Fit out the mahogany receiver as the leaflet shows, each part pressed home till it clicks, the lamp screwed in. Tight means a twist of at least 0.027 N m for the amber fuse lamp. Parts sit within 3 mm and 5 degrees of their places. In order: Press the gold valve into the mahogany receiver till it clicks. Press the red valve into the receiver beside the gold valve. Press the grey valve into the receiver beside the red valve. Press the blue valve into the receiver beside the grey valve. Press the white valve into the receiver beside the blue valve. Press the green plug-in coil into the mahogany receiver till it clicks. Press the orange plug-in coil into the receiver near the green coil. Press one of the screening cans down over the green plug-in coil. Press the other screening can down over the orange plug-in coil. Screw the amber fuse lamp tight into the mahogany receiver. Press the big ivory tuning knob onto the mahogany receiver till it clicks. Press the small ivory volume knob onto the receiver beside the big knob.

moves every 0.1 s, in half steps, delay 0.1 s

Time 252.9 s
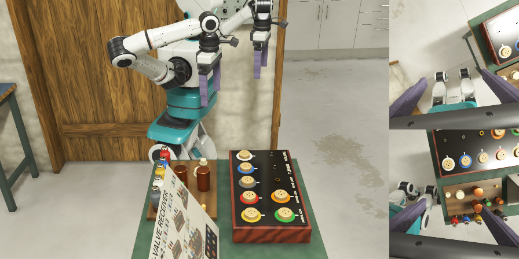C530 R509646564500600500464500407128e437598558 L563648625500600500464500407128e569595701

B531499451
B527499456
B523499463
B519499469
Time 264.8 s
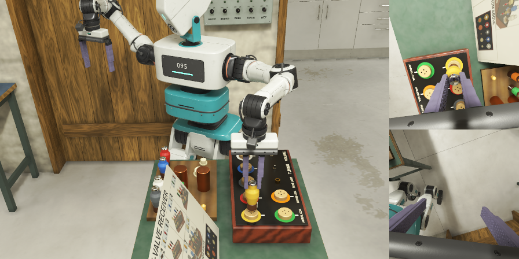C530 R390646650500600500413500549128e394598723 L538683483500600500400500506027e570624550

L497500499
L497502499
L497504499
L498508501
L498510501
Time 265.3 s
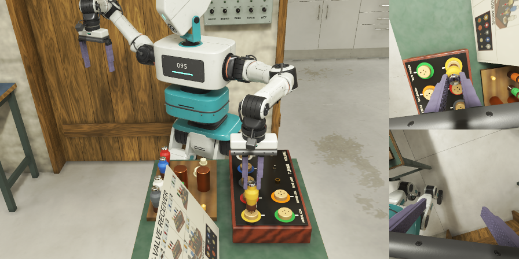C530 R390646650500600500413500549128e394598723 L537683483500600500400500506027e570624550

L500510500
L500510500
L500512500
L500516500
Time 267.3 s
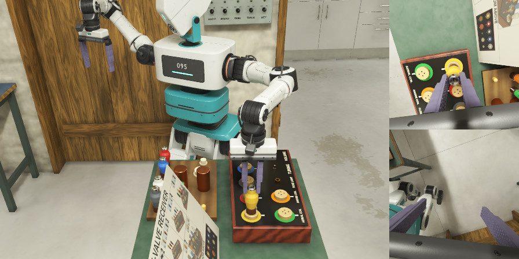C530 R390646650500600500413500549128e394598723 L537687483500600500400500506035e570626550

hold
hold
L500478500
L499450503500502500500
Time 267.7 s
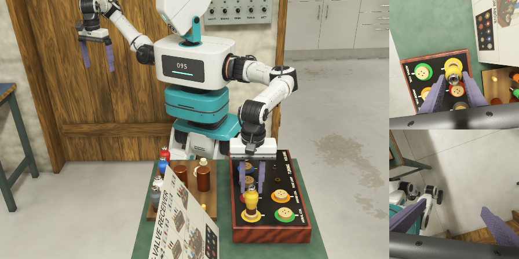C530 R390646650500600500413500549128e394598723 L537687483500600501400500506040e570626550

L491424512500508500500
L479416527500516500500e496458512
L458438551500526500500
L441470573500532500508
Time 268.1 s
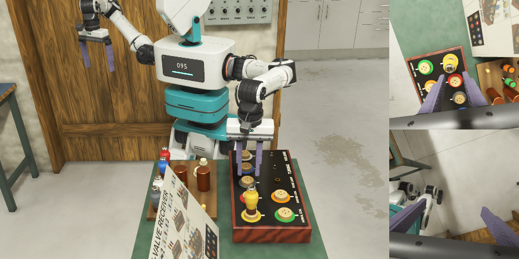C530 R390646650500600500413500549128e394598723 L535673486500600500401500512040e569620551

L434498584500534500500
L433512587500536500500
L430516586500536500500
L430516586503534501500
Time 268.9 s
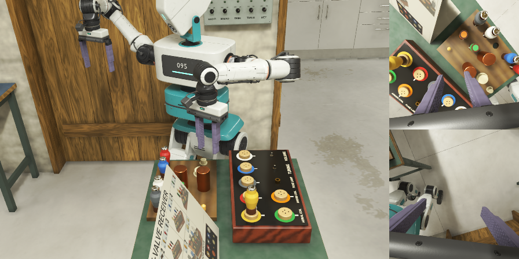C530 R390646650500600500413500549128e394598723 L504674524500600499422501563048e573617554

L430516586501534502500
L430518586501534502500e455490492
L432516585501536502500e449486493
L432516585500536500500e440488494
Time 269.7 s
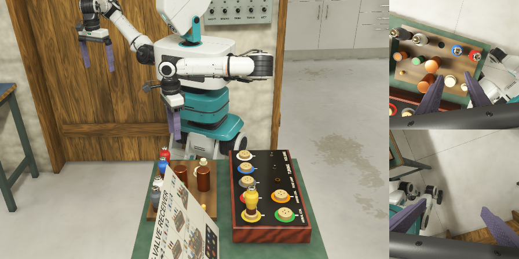C530 R390646650500600500413500549128e394598723 L474681561501600500465500594048e550613551

L446552565501522502500
L460574550500512500500
L477570528
L492554510501502502500
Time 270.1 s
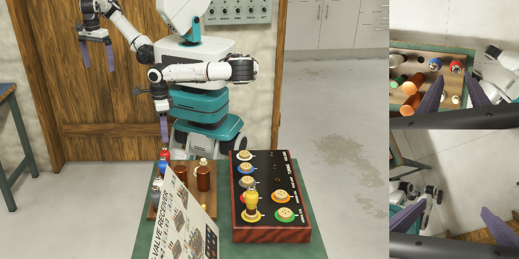C530 R390646650500600500413500549128e394598723 L463694574501600500480501598048e534615550

L498528501
L500508500
L500500500
hold
L502500499500494500500
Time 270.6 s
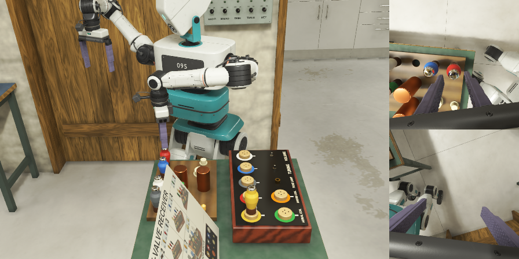C530 R390646650500600500413500549128e394598723 L462699575500600500480500598048e532619549

L502500499500464500500
L500502500500438500500e499486505
L500516500500454500500
L498530501
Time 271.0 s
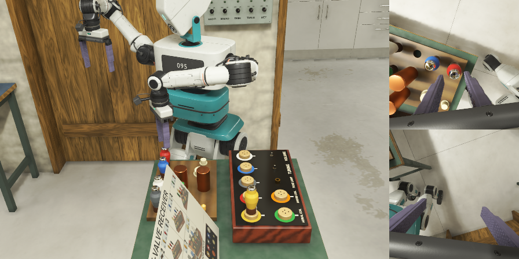C530 R390646650500600500413500549128e394598723 L463700575500600500453500588048e532618550

L500538500500498500500
L499534498
L500520500
hold
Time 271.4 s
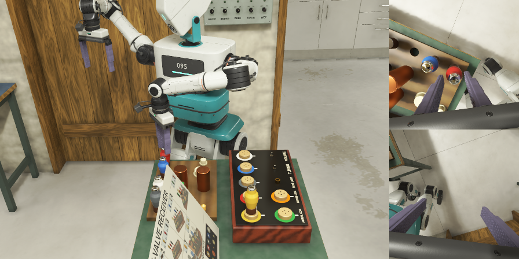C530 R390646650500600500413500549128e394598723 L462707574500600500450500587048e531621549

hold
L500500500500500500460
L500500500500500500460
L500500500500500500460
L500498500500500500460
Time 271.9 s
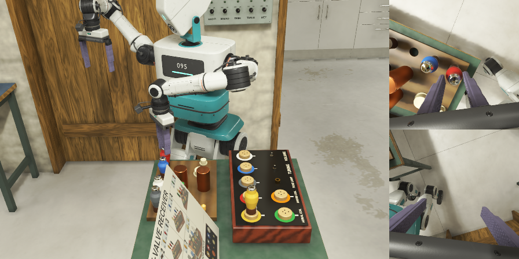C530 R390646650500600500413500549128e394598723 L462707575500600500450500587031e531621549

L500498500500500500490
L500500500500500500490
L500500500500500500490
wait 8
L500478500
L501452497
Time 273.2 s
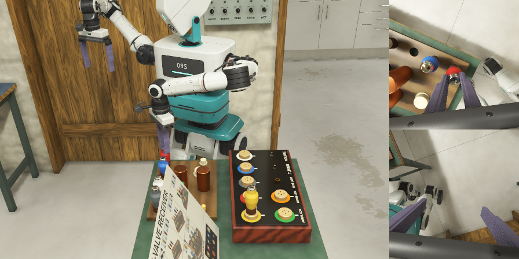C530 R390646650500600500413500549128e394598723 L462707575500600500450500587027e531621549

L508424490500494500500
L519406481500486500500e538454510
L539412465500480500500e558458507
L557430447500476500500e573474505
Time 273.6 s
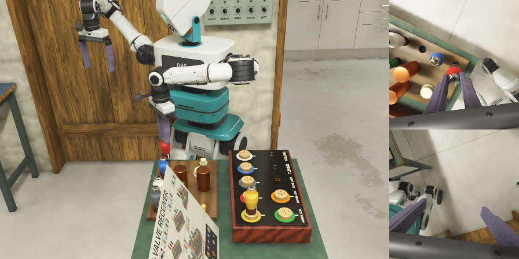C530 R390646650500600500413500549128e394598723 L464692572500600500446500584027e536614551

L569452435502474499500e583492502
L576470429502474499500e585502502
L579480425499474498500
L580484424499474498500
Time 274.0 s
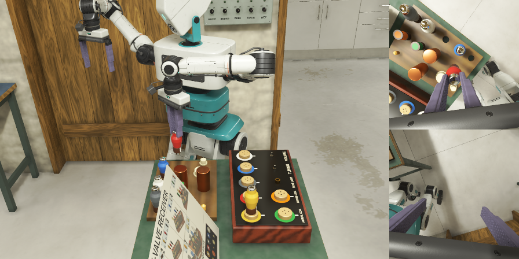C530 R390646650500600500413500549128e394598723 L479680559499600501431499573027e554611551

L580486424499474498500
L579484425499474498500e568512515
L579484425499474498500e561512517
L580484427499474498500e554514516
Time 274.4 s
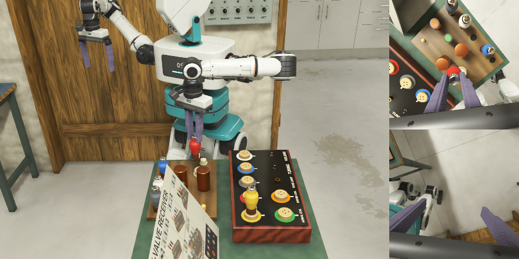C530 R390646650500600500413500549128e394598723 L494677545499600501420499560027e571615554

L581484426499476498500e547514516
L580484424499476498500e540512516
L579484425499474498500e534510514
L579484425499474498500
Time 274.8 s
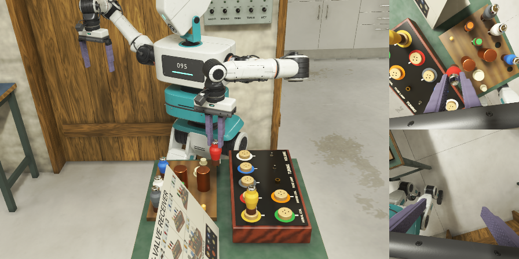C530 R390646650500600500413500549128e394598723 L514673527500600501409499541027e582618557

L579488425497474499500
L577500426497476499500
L565530438499482498500
L550560451499488498500
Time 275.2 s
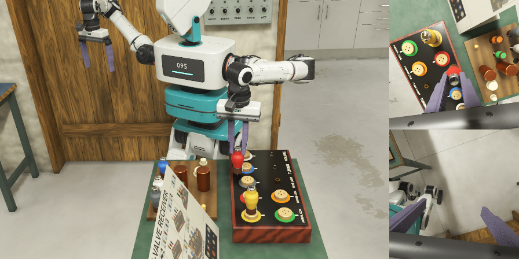C530 R390646650500600500413500549128e394598723 L531671511499600500403499523027e586621559

L527566472
L510552489
L500528500
hold
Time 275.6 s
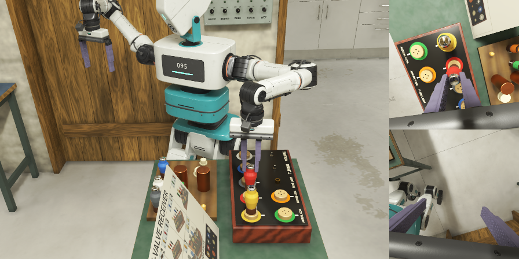C530 R390646650500600500413500549128e394598723 L539684504500600500402500518027e589626559

hold
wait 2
L497502499500498500500
L497504499
L500508500
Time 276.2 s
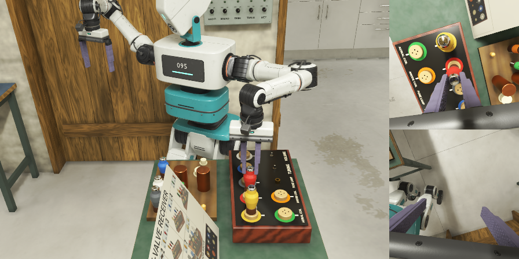C530 R390646650500600500413500549128e394598723 L538685504500600500401500517027e589627559

L500510500e501496502
L500510500
L500510500
L500512500
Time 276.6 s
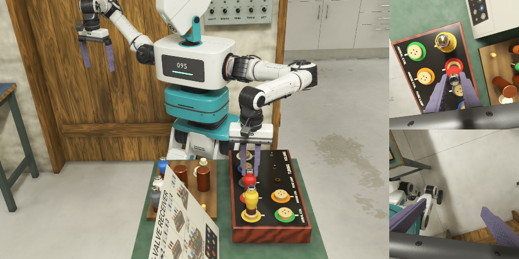C530 R390646650500600500413500549128e394598723 L538687504500600500401500517027e589626559

L500514500
L500516500
L500518500
L500522500501500502500
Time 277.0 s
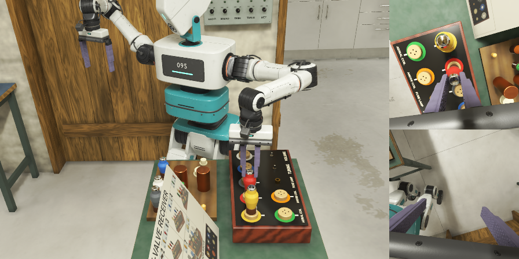C530 R390646650500600500413500549128e394598723 L538688504501600499401501517027e589627559

L500524500
L500528500
L500524500
L500530500
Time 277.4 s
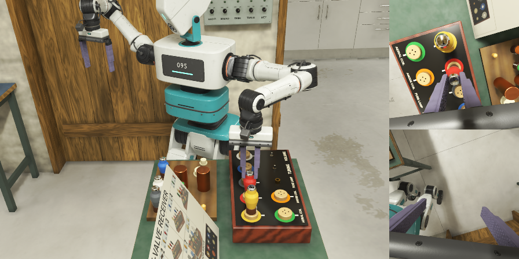C530 R390646651500600500413500549128e394598723 L538689504501600499401501517027e589627559

L500532500
hold
hold
L500516500
L500502500503500501513
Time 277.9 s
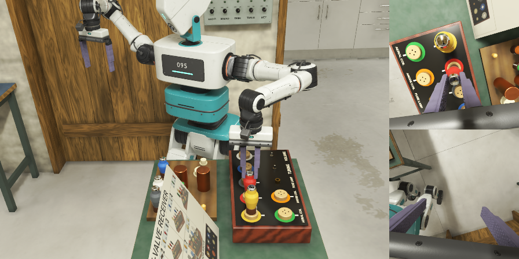C530 R390647651500600500413500549128e394598723 L538689504500600499401501517027e589627559

L500498500
hold
hold
hold
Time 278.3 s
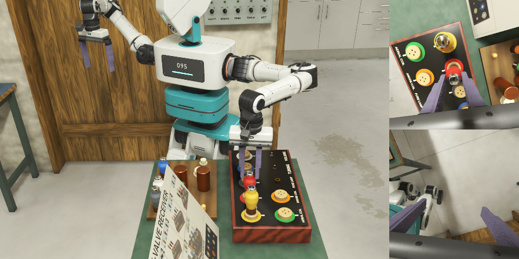C530 R390646650500600500413500549128e394598723 L538689504500600500401500517040e589627559

L500500500
hold
hold
L500478500
L497452499
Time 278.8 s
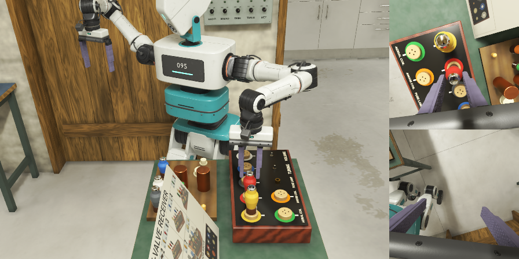C530 R390646650500600500413500549128e394598723 L538688504500600500401500517040e589627559

L484426500
L467414503500498500508e468460493
L436434506500496500500
L410466505
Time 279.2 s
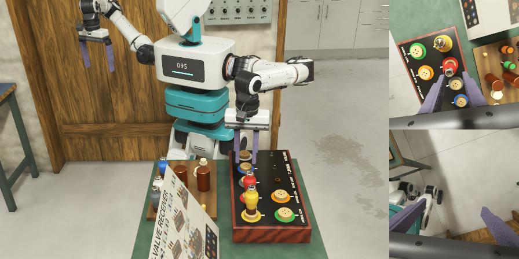C530 R390646650500600500413500549128e394598723 L533672504500600500401500516040e585622558

L394494506500496500500
L392510507500496500500
L390514508500496500500
L390512508e417490482
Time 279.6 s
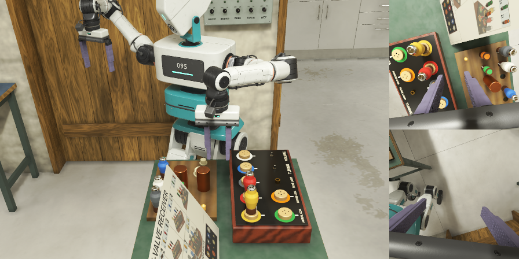C530 R390646650500600500413500549128e394598723 L510671506500600500401500513048e570617553

L392512507498498501500e416490488
L392514507498496501500e410496491
L392516507e404502495
L392518507501496502500
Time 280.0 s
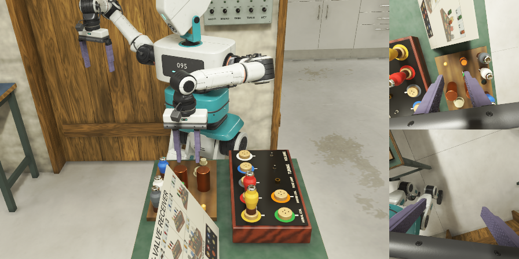C530 R390646650500600500413500549128e394598723 L490674507501600500401501511048e550615549

L396528506
L405546506498496501500
L428568504
L450584502
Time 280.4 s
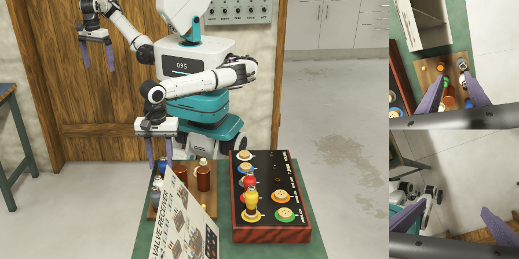C530 R390646650500600500413500549128e394598723 L465682508500600500400500508048e529619550

L472576500
L490554499
L500526500
L502508499
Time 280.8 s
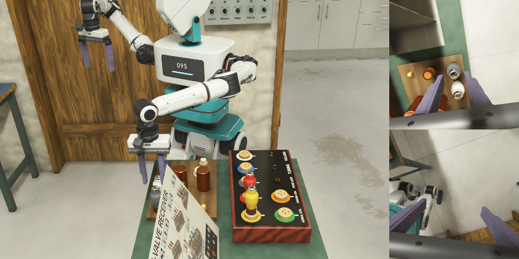C530 R390646650500600500413500549128e394598723 L460696509500600500400500508048e522627550

L500500500
hold
L500502500
L500516500
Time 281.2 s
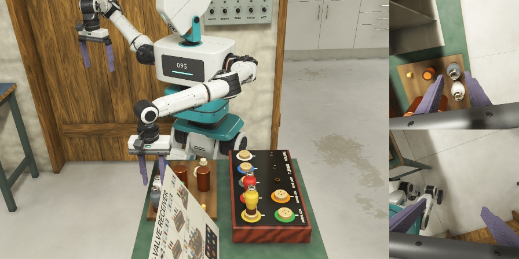C530 R390646650500600500413500549128e394598723 L460697509500600500400500508048e523628550

L500532500
L499538498
L500534500
L500520500
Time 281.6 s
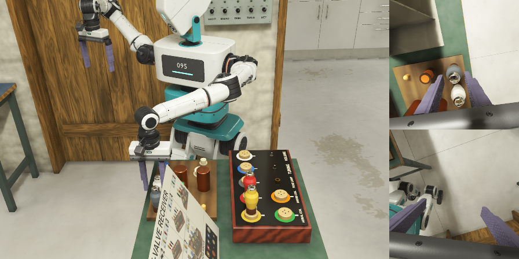C530 R390646650500600500413500549128e394598723 L460702508500600500400500508048e523630549

L500506500
hold
L500500500500500500460
L500500500500500500460
L500500500500500500460
hold
L500500500500500500460
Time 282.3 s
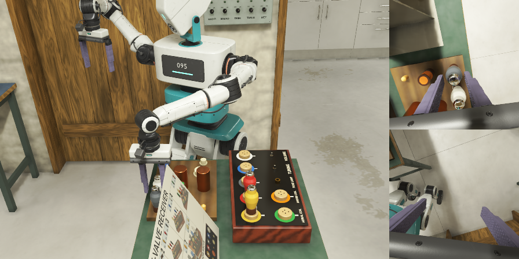C530 R390646650500600500413500549128e394598723 L460705509500600500400500508044e523631549

L500500500500500500473
hold
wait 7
L500478500
L503454501
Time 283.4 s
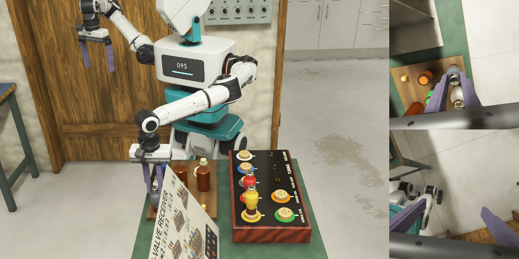C530 R390646650500600500413500549128e394598723 L460705509500600500400500508027e523631549

L519428505
L540416509500502500500e546448498
L560414511500504500500e567446499
L575424516502506499500e579454499
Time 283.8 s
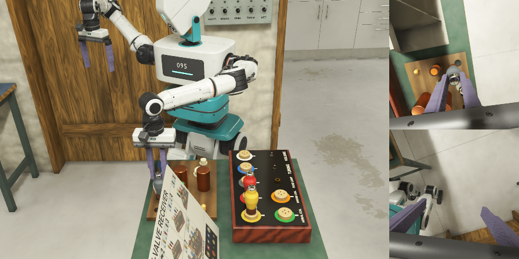C530 R390646650500600500413500549128e394598723 L466689510500600499400500509027e528624549

L580428517502508499500e583462502
L580428517502508499500e580466508
L580430517502508499500e574472511
L579428515502508499500e569474514
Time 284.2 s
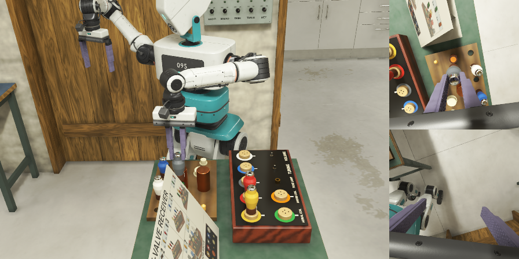C530 R390646650500600500413500549128e394598723 L481675513500600499401500514027e546615550

L581428514502508499500e564476517
L582428516502508499500
L580430517502508499500
L579428515502508499500
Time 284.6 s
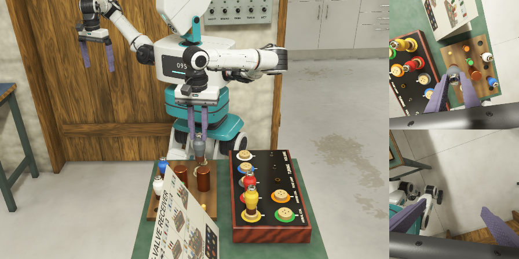C530 R390646650500600500413500549128e394598723 L500657517499600500402499520027e562610554

L579428515501508497500e547468532
L579428515499508498500e546456542
L579428515500508500500e543466540
L582432516502508499500e539474537
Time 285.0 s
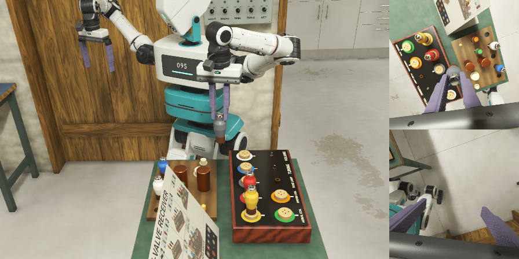C530 R390646650500600500413500549128e394598723 L518641521499600499404500527027e573603560

L586448516502508499500e544478541
L587472517499508498500e553484545
L567526514499508498500e558512530
L537576508502508499500e555546506
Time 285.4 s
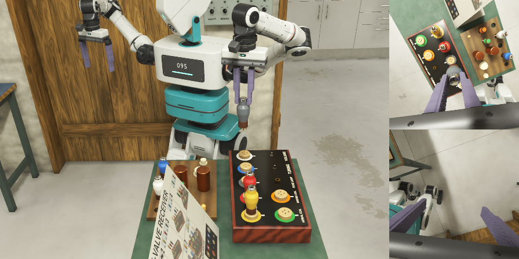C530 R390646650500600500413500549128e394598723 L536633524499600499405500532027e584599570

L514604501502508499500
L503608498500508500500
L500606500500508500500
L498606501500506500500
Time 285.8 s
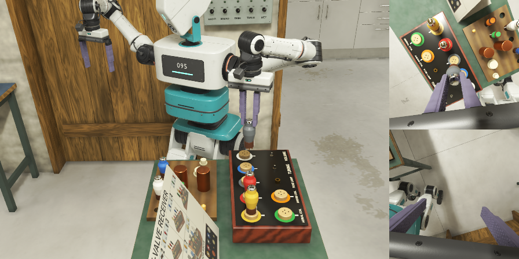C530 R390646650500600500413500549128e394598723 L539655525500600500408500538027e594610570

L498606501500504500500
L500602500
L500580500
L500554500
